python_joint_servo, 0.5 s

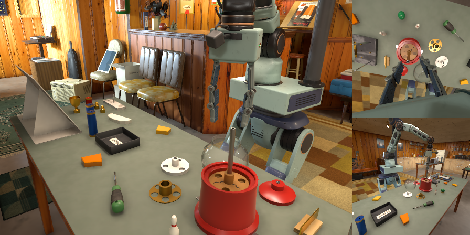R joints -17 27 20 94 -11 61 8, 463 268 282, 1 -1 -100, 54 -84 1, 55. Torso joints 379. Base. Camera 864 665 486, -51 -78 -36, -84 55 0
arm.servo_j([-0.294, 0.471, 0.353, 1.634, -0.192, 1.069, 0.136])
arm.gripper.move(0.055)
torso.move(0.379)
base.move(0.000, 0.000, 0.000)

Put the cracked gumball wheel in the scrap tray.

arm.servo_j([-0.347, 0.634, 0.307, 1.728, -0.256, 0.817, 0.204])
